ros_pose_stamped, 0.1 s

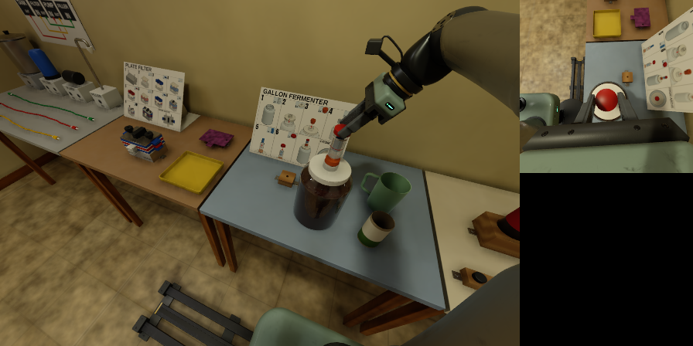R 469 154 376, -3 52 -86, 100 5 0, 40. Base. Camera 7 181 649, 64 27 -72, 39 -92 0
pose: {position: {x: 0.4692, y: 0.1535, z: 0.3761}, orientation: {x: -0.662, y: -0.699, z: -0.185, w: 0.195}}
gripper: {position: 0.0403}
base: {forward: 0.0000, left: 0.0000, turn_left: 0.000}

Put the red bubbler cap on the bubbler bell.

pose: {position: {x: 0.4688, y: 0.1545, z: 0.3671}, orientation: {x: -0.662, y: -0.699, z: -0.185, w: 0.195}}
gripper: {position: 0.0305}
